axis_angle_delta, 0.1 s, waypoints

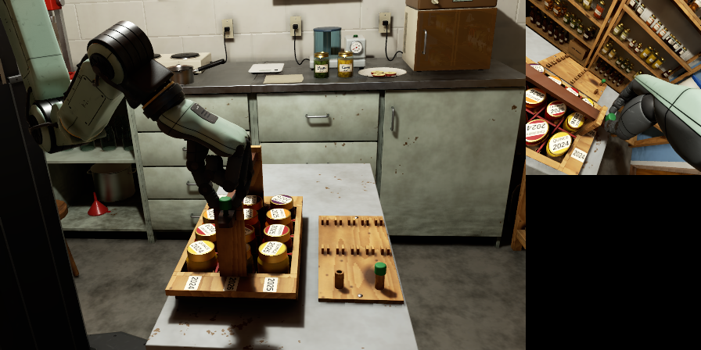R 591 -115 207, 0 0 -100, 95 32 0, 6, tips 19 40 148, 22 76 150, 8 54 76, -14 51 67. Base. Camera 952 -715 531, -40 83 -38, 91 42 -5

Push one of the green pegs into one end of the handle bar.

position: 0.9 0.3 1.7; rotation: 0.14 -0.26 0.95 0.8; gripper: 0.9; thumb: 0.0 -0.3 0.0; index: 0.0 0.1 -0.1; middle: 0.0 -0.1 0.1; ring: 0.0 -0.1 0.0
base: 0.0 0.0 0.0
